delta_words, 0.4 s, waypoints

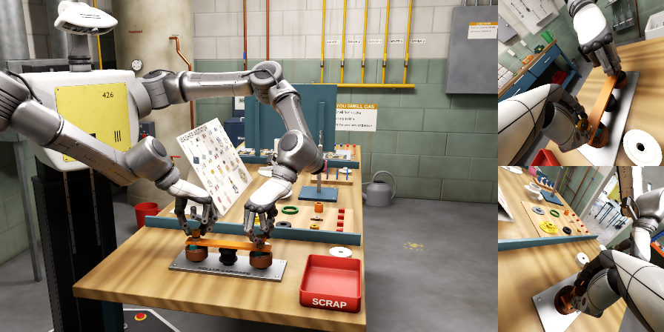R -142 449 1033, -1 100 -1, 96 1 27, 18, tips 16 33 134, 25 66 135, 7 68 134, -11 45 62. L 25 449 991, 1 100 1, 75 -1 66, 18, tips 16 -32 133, 25 -68 135, 7 -66 134, -11 -44 62. Base. Camera 1324, 0 26 96, 100 1 0

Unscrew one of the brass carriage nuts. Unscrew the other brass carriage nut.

R right 2 up 1 tipaway 1 ccw 50 close 16t501522492i499492497m500490497r500502498 L left 4 away 1 tipnear 1 ccw 50 close 15t501479493i499511497m500507498r500498498 B500500500
